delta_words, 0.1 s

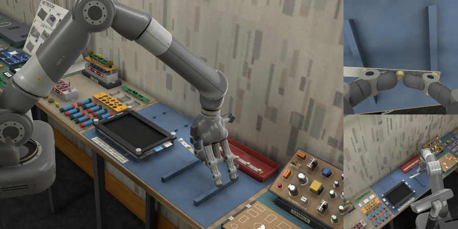R 138 820 1114, 0 100 -1, 52 0 -86, 6, tips 0 -17 158, 30 105 171, 0 13 160, -30 113 167. Base. Camera 899, 2 50 86, 100 -3 0

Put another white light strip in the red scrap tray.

R right 7 away 14 ccw 18 close 6t500503498i500500500m500496498r500500500 B500500500
